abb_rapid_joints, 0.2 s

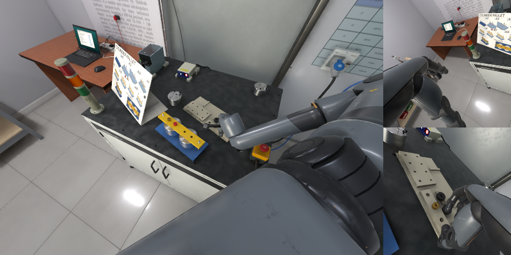R joints 21 92 -74 131 7 -65 125, 414 -363 74, 3 -1 -100, 76 -65 3, 15, tips 17 24 107, 26 68 109, 6 44 75, -13 40 67. L joints -1 92 48 120 97 -98 32, 429 392 552, 0 0 -100, -100 0 0, 96, tips 17 13 122, 29 -106 123, 6 -107 125, -18 -107 121. Torso joints 809. Base. Head -28 54. Camera 114 -35 674, 51 -28 -81, -48 -88 0
T_ROB_R: MoveAbsJ [20.8,92.4,-73.7,131.5,7.3,-65.4,124.8], vmax, fine, tool0;
T_ROB_R: g_MoveTo 14.9;
T_ROB_R: Set_thumb [17.2,24.4,107.5];
T_ROB_R: Set_index [25.9,67.9,109.2];
T_ROB_R: Set_middle [5.6,43.8,74.9];
T_ROB_R: Set_ring [-13.1,40.3,66.7];
T_ROB_L: MoveAbsJ [-0.7,92.1,48.1,120.4,96.9,-98.1,32.2], vmax, fine, tool0;
T_ROB_L: g_MoveTo 96.0;
T_ROB_L: Set_thumb [16.9,12.7,121.9];
T_ROB_L: Set_index [29.1,-106.0,123.5];
T_ROB_L: Set_middle [5.6,-106.9,124.6];
T_ROB_L: Set_ring [-18.0,-107.0,121.0];
Set_torso [808.9];
Set_base [0.0,0.0,0.0];
Set_head [-28.4,54.3];

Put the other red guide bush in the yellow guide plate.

T_ROB_R: MoveAbsJ [16.6,96.4,-74.4,129.4,3.1,-58.8,128.1], vmax, fine, tool0;
T_ROB_R: Set_thumb [17.1,24.1,107.5];
T_ROB_R: Set_index [25.3,68.0,109.1];
T_ROB_R: Set_middle [5.6,43.9,75.0];
T_ROB_R: Set_ring [-13.1,40.4,66.6];
T_ROB_L: MoveAbsJ [-0.7,92.2,48.0,120.3,96.9,-98.0,32.1], vmax, fine, tool0;
